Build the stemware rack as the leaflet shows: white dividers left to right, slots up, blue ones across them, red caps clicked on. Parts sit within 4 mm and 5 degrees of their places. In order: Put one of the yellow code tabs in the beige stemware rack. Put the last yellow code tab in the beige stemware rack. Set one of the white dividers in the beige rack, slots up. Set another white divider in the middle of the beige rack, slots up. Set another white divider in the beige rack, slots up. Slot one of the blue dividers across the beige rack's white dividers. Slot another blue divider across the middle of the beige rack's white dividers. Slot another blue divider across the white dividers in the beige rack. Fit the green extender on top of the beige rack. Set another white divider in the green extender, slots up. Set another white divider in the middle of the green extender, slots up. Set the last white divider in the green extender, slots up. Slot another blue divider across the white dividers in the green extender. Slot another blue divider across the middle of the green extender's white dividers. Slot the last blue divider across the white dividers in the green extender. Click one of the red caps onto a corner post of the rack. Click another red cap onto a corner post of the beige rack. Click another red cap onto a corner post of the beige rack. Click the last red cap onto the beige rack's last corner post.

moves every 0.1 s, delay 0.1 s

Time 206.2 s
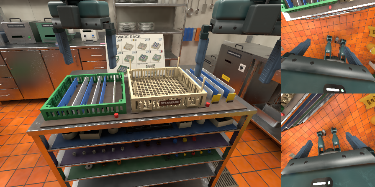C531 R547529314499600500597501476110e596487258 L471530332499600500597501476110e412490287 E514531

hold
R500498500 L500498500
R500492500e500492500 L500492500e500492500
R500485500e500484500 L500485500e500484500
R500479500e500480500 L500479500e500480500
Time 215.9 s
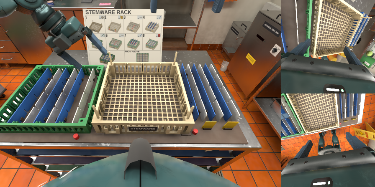C548 R524523325499600500600501501110e585481283 L458572352549587506587451500110e390521285 E500548

L477504503498501500500
L482503502498501500500
L488502501
L494501501
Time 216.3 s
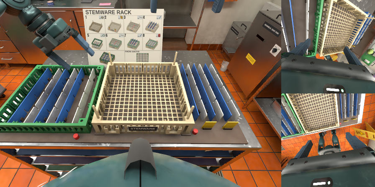C548 R524523325499600500600501501110e585481283 L447574353550587501587450500110e388524284 E500548

L498501500500500500500
hold
L500500500
hold
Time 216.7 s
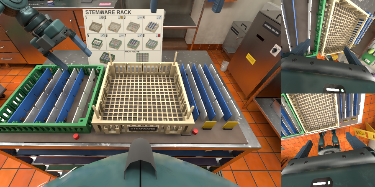C548 R524523325499600500600501501110e585481283 L446574353550587500587450500110e388524284 E500548

hold
R499500500500500501500
R497500499499501503500
R493501498499503505500
R490501497498504508500e504500498
R486500496497505512500e506500496
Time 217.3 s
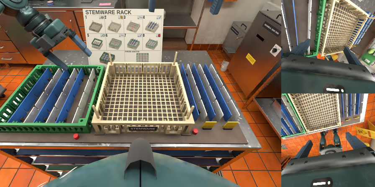C548 R522523325495600499600505499110e586481283 L446574353550587500587450500110e388524284 E500548

R483499495497507515500e509501496
R480497495495509517500e510502497
R477493495494511520500e511503497
R475489496492513522500e513504496
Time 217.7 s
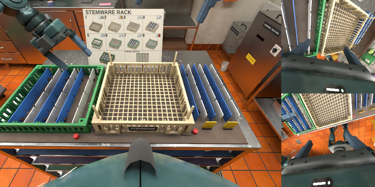C548 R515522323473596495596526487110e589481281 L446574353550587500587450500110e388524284 E500548

R475484497490516524500e515505495
R475479499488518526500e516505494
R477473502486520528500e517506493
R480466506483522530500e518507493
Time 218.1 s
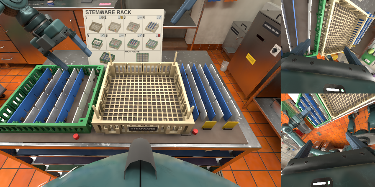C548 R504515321439579492575553460110e595483279 L446574353550587500587450500110e388524284 E500548

R485462512480524531500e519508492
R492459519478526532500e520509492
R501458525475527533500e520510491
R512459532472528533500e520511490
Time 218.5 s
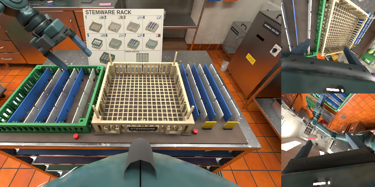C548 R497499327409541503525559423110e603486276 L446574353550587500587450500110e388524284 E500548

R523464539470529533500e520512490
R533472543468530533500e520512489
R544483545465530533500e519513489
R552496545463530532500
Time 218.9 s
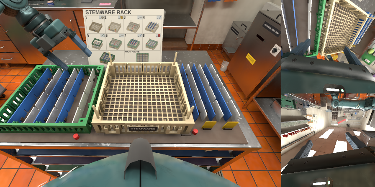C548 R507483343407502536465514408110e611491272 L446574353550587500587450500110e388524284 E500548

R558510543462530531500
R562524537462530531500e517516489
R563539529461530529500e517518490
R561552519460529527500e515516490
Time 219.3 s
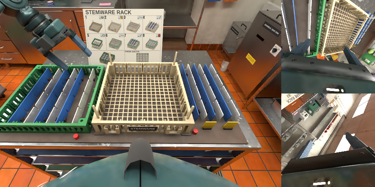C548 R535489363439498580440435453110e621499265 L446574353550587500587450500110e388524284 E500548

R556561507461527525500
R551567496462526523500
R545572486462525519500
R538575477462523514500
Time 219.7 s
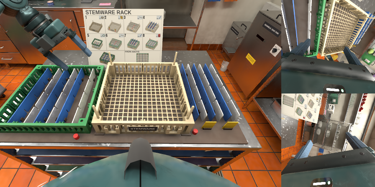C548 R557514366467528590462409515110e626505262 L446574353550587500587450500110e388524284 E500548

R532575469463520509500
R528574464465517504500
R525570460466513500500
R522564458468510498500
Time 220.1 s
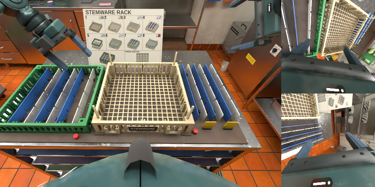C548 R572547353485571569490429570110e630512259 L446574353550587500587450500110e388524284 E500548

R519556457471507497500e504516502
R516547457473504496500
R514538460476503496500
R512530464480502496500
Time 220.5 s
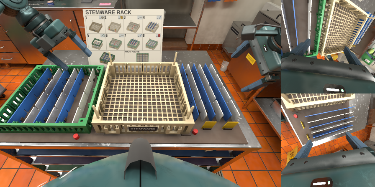C548 R581574331495596528498472596110e632519259 L446574353550587500587450500110e388524284 E500548

R509523469483501497500
R507516475486501498500
R505511482490500499500
R503506489494500499500
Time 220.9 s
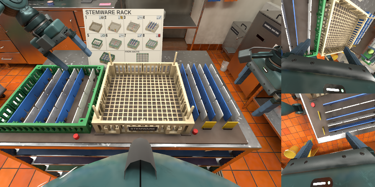C548 R585583319499600506499494600110e633521258 L446574353550587500587450500110e388524284 E500548

R501503495
hold
hold
R500500500500500500460e500503501
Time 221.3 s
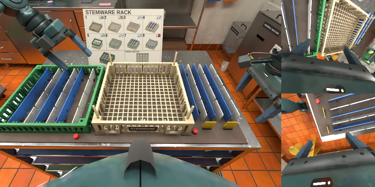C548 R586585316500600500499500600110e633521258 L446574353550587500587450500110e388524284 E500548

R500505500500500500460e501506501
R501512500500500500460e501508501
R502523500500500500460e502513501
R503533499500500501460e502517501
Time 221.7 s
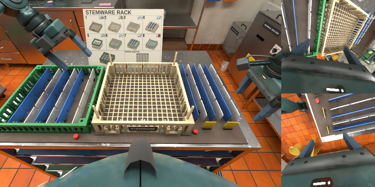C548 R586587316500600500500500600090e633524259 L446574353550587500587450500110e388524284 E500548

R504537499500501501460e502517501
R503535500500501500460e501515503
R501526500500500500460
R500516500501500500461
